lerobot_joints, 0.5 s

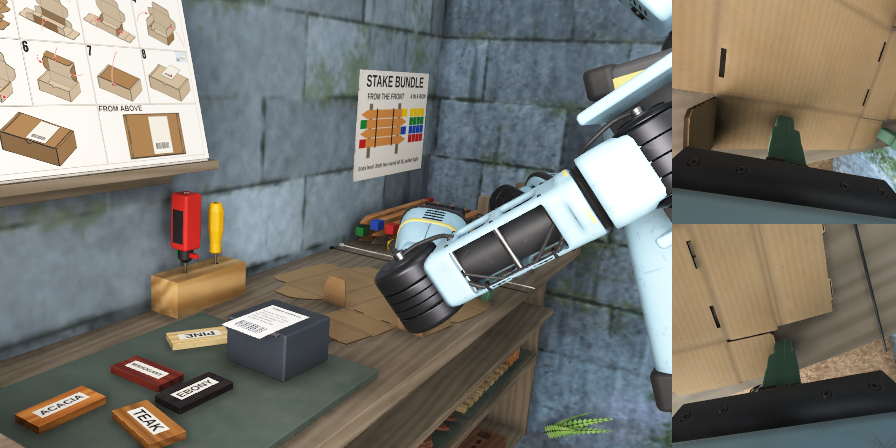R joints 70 49 -74 116 50 -86 71, 429 -231 14, 18 -5 -98, -12 -99 3, 0. L joints 71 16 -73 97 49 -78 66, 455 -30 17, 16 -30 -94, -13 -95 28, 0. Torso joints 456. Base. Camera -93 1075 466, 57 -79 -23, -81 -59 6
{"right_j1.pos": 70.3, "right_j2.pos": 48.9, "right_j3.pos": -73.9, "right_j4.pos": 116.1, "right_j5.pos": 49.9, "right_j6.pos": -86.0, "right_j7.pos": 71.3, "right_grip.pos": 0, "left_j1.pos": 70.6, "left_j2.pos": 16.2, "left_j3.pos": -72.7, "left_j4.pos": 96.6, "left_j5.pos": 48.8, "left_j6.pos": -77.9, "left_j7.pos": 65.9, "left_grip.pos": 0, "t1.pos": 456.4, "forward.pos": 0.0, "left.pos": 0.0, "turn_left.pos": 0.0}

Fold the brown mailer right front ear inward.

{"right_j1.pos": 72.4, "right_j2.pos": 47.9, "right_j3.pos": -71.3, "right_j4.pos": 118.4, "right_j5.pos": 53.6, "right_j6.pos": -88.6, "right_j7.pos": 72.6, "right_grip.pos": 0, "left_j1.pos": 70.2, "left_j2.pos": 16.2, "left_j3.pos": -72.8, "left_j4.pos": 96.1, "left_j5.pos": 48.7, "left_j6.pos": -77.2, "left_j7.pos": 65.6, "left_grip.pos": 0, "t1.pos": 456.0, "forward.pos": 0.0, "left.pos": 0.2, "turn_left.pos": 0.0}
